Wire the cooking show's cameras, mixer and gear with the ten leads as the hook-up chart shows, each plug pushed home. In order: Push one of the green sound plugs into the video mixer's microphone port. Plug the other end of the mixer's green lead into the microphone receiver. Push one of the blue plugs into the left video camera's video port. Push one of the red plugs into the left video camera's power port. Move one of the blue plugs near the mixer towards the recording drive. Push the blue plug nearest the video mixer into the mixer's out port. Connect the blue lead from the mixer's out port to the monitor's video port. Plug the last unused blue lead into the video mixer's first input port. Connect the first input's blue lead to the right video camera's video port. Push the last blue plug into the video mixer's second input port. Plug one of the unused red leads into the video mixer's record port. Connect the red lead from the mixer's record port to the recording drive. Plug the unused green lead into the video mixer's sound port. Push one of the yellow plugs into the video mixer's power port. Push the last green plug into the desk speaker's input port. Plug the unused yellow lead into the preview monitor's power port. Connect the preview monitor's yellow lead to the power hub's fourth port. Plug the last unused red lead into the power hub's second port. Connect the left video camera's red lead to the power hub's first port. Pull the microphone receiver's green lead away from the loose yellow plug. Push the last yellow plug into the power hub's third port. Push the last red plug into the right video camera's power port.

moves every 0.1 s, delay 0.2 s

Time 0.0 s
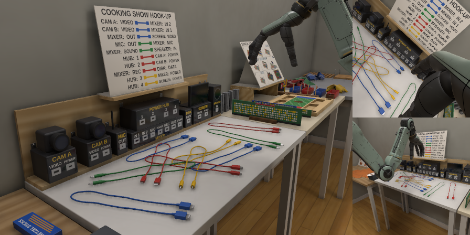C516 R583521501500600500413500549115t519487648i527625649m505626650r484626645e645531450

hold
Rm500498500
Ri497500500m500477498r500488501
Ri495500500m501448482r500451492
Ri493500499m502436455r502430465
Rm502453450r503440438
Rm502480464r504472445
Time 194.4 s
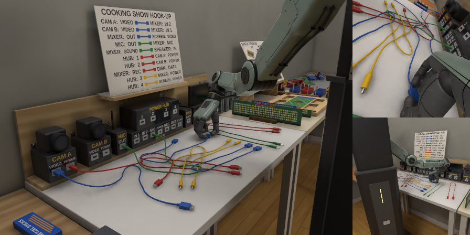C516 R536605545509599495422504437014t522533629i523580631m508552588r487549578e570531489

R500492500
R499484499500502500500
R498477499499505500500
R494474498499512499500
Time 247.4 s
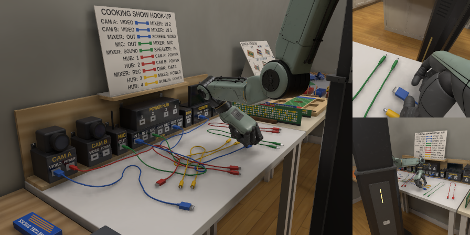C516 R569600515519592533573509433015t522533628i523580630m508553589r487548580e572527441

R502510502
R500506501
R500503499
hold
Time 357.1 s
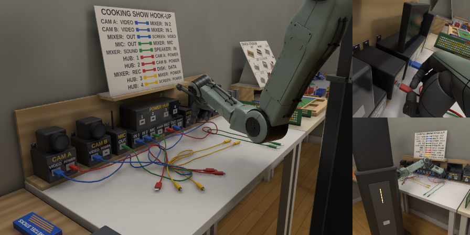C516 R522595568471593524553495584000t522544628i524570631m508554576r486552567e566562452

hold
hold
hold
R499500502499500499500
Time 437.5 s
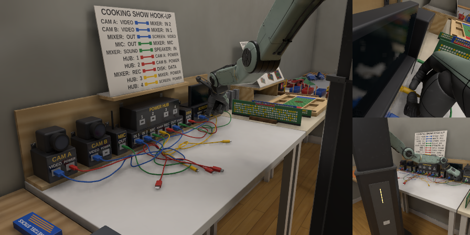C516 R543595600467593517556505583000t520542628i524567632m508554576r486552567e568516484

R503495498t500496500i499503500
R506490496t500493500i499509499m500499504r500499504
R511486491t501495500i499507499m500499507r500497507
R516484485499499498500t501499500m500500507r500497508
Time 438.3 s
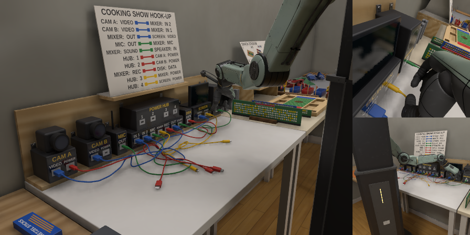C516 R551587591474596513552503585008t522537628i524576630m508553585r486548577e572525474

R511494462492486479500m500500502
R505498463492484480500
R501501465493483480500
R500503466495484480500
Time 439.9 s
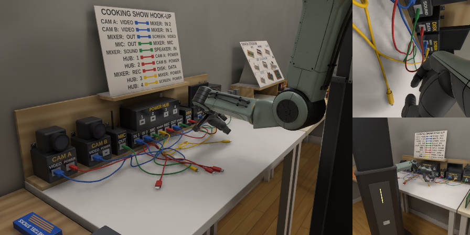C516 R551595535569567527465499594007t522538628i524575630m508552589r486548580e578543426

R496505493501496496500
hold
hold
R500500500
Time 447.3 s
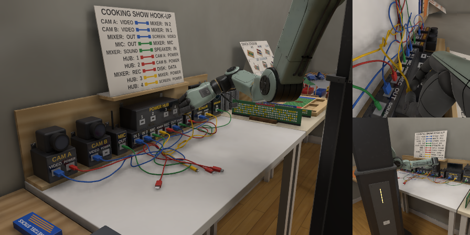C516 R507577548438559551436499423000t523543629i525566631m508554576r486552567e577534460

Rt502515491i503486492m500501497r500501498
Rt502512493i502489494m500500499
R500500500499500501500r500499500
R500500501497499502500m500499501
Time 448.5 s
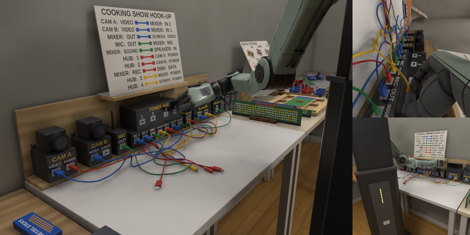C516 R505577549428558538442479421000t523542629i525566631m508554575r486551566e576527471

hold
R499500501500499500500
hold
R498500502499499499500
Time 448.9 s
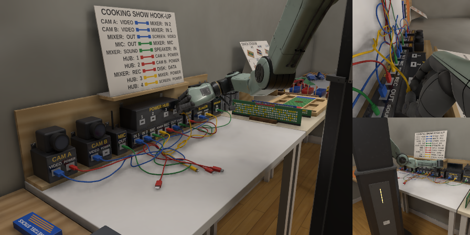C516 R505577549428558538442479421000t523542629i525566631m508554575r486551566e576527472

R497500502
R497499502
R498500501t500510496i502490495m500500501r500500501
R499500501t501513494i503487492
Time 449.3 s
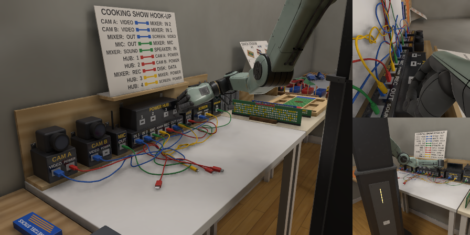C516 R504577550428559536443479421000t524548626i526561629m508554575r486551566e575525474

Rt501515493i503485491
Rt502518490i504482488
Rt503520488i505480486
hold
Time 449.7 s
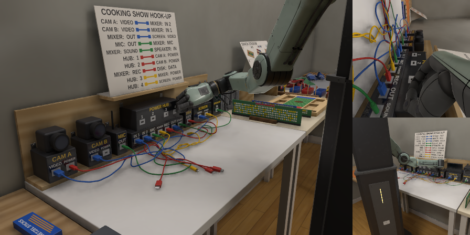C516 R504577550428559536443479421000t523548627i526561629m508554575r486552567e575525475

R504499497t502516490i504485489m500500502r500500502
R509498492t500504496i501499496m500500505r500498506
R516498488500503499500t499492501i499512501m500500508r500497509
R521498485500507498500t499488502i499515502m500499507r500499506
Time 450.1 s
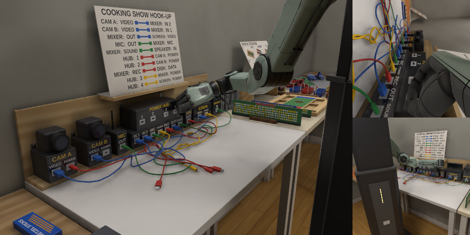C516 R505577550428559537443479421000t523548627i526561629m508554576r486551568e576525474

R523498485500510497500m500499505r500499506
R522498486500514496500t500494501i499505501m500499506r500499504
R521499487500516495500t500499501m500500505
R523499486499518494500t500501500i500499499
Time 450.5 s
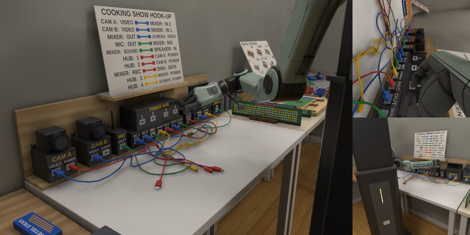C516 R515576544436562545432482429007t522538628i525575631m508553585r486549577e580533460

R526499485499521493500
R525499485498523493500t500501500i500499500
R521499488495524493500i500499500
R515500493493524494500t500501500
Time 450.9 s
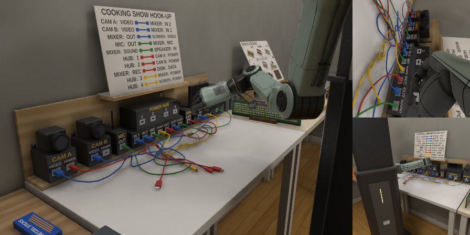C516 R526576538459569560413489453007t522538628i524575630m508553589r486548579e583541439

R509501496491524495500i500499500
R507502497490523497500t500501500
R507502498490523498500
R507502498489523498500
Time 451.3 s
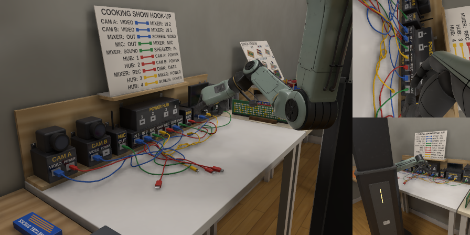C516 R534576535488579560401493489006t522539628i524574631m508553589r486548579e584543425

R507502497489523499500
R506502497489524501500
R506502497489524502500
R507501497489523503500
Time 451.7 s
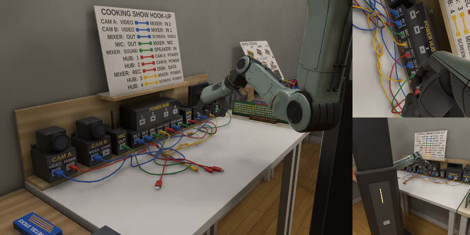C516 R538578533509588546403496526005t522539629i524574631m508553589r486548579e584544422

R507501497489523503500
R507502498490524504500
R504502499491524506500
R501502500493524507500
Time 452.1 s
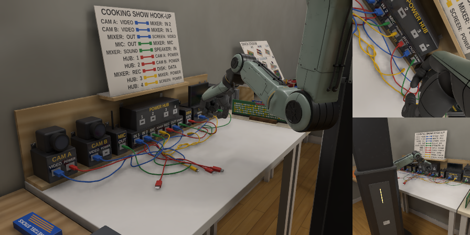C516 R542579531518595525419499559005t522539629i524574631m508553589r486548579e584544423

R500503501494525507500
R498503502495525507500
R498502502495525508500
R498503502496524509500
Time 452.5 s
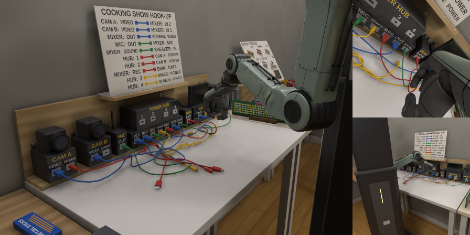C516 R542580531513599509448500585005t522539629i524574631m508553589r486548579e583543424

R498503502497524509500
R498503501498525509500
R498503501499525509500
R498503501500525509500
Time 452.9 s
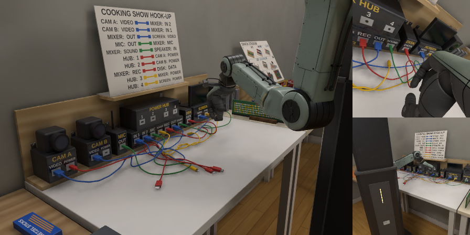C516 R541582531501600500483500599005t522539629i524574631m508553589r486548579e582543425

R497503501501524509500
R497503501502524509500
R496503501503525509500
R494504502504525508500
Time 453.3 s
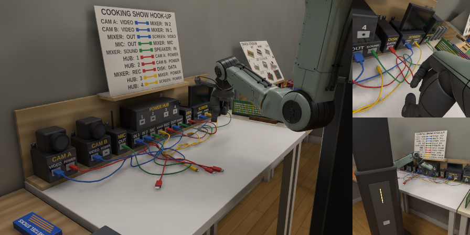C516 R539583532487599503521500598005t522539629i524574631m508553589r486548579e582543424

R491506504504525507500
R488506505504526506500
R488507505504526505500
R488507506505526505500
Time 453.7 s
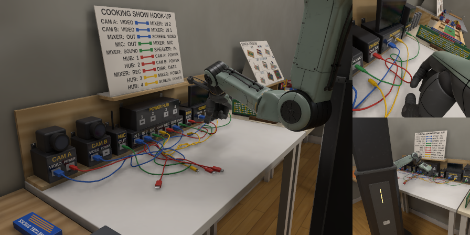C516 R535585534478596516557500582005t522539629i524574631m508553589r486548579e580543425

R488507506505526505500
R487509506505526504500
R485514507504526503500
R485516506503523502500
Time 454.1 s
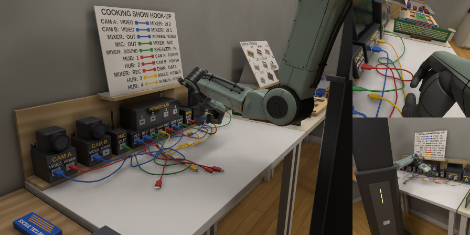C516 R530588537481593532585500552005t522539629i524574631m508553589r486548579e573542432

R489514505502518500500
R493509503501512500500
R497504501
hold
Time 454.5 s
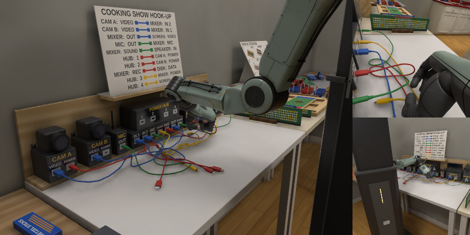C516 R525595540491591541597499523005t522539629i524574631m508553589r486548579e561537442

R500499500500500500500
hold
R500500500
R499502501t500499500
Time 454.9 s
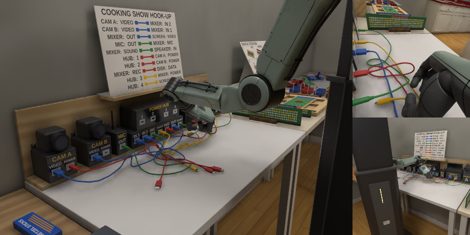C516 R525595540492591542598500520005t522539629i524574631m508553589r486548579e559536444

R498506502500499501500t500502499i500497499m500500499r500501499
R496511504500498501500t500500501i500499500m500500501r500501500
R495515505500497500500t500502499i500498499m500500501
R495514504t500500501i500501500m500500501r500500501
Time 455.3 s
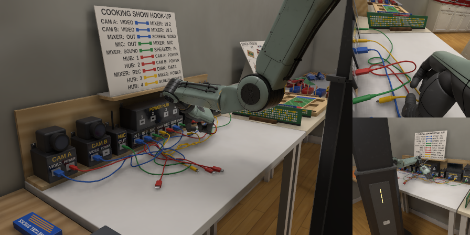C516 R524597541491591541598500521004t522540628i524573630m508553589r486548579e559536445

R498510502500499500500
R500505500
hold
hold
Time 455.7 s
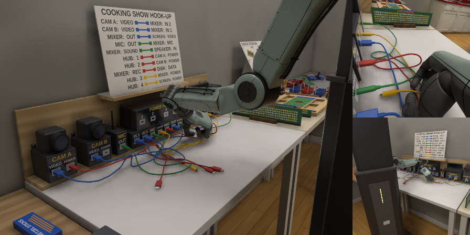C516 R522602543490591541597500524004t522540629i524573630m508553590r486549580e557535446

R500500500
hold
hold
R500500500
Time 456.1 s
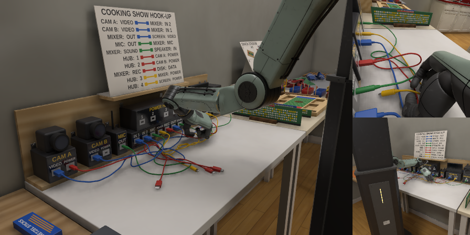C516 R522603542490591541597500524004t522540629i524573630m508553590r486549580e557535446

hold
Rt500503500i500498501
Rt500505500i500496501
Ri500495500
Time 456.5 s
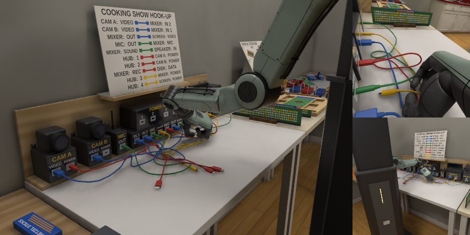C516 R522603542490591541597500524004t522540629i524573630m508553590r486549580e557535446

Rt500504500i501494500
Rt500503500i501494500
Rt500504500i501495500
Rt500504499i501494499
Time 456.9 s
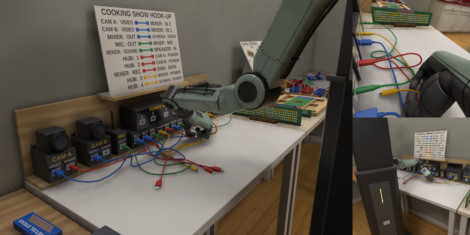C516 R522603542490591541597500524000t522545629i525567631m508553590r486549580e557535446

Rt500505499i501494498
Rt500503498i500497498
Rt501513492i502488492m500500497r500500498
Rt503521486i504480486m500499496r500500496
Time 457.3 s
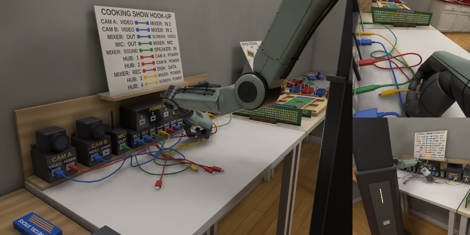C516 R522603542490591541597500524000t523546630i525564632m508553590r486549580e557535446

Rt504524484i505477484
R500499500m500500496r500500496
R500497499m500500496r500500497
R501495498m500500496r500500497
